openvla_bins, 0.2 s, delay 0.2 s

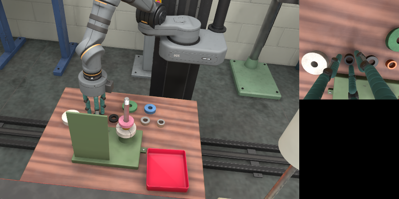R -212 60 1038, -7 73 68, 68 -46 57, 44. Base. Camera 1499, 8 -74 -67

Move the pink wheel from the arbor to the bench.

132 108 108 128 128 128 87 128 128 128
